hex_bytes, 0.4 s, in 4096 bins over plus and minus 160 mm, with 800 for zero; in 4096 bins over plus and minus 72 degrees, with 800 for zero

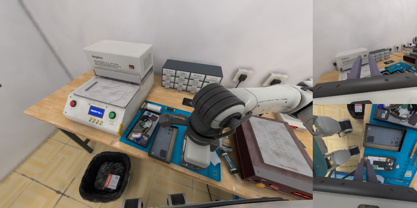R 103 388 121, 1 100 -1, 33 0 94, 9. L -370 128 195, 62 -1 79, 79 0 -62, 24. Base. Head -5 46. Camera 483, 0 72 70, 100 0 0

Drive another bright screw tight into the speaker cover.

8007FF8007F37FE251FFF800800800800800800CFF800800800800800
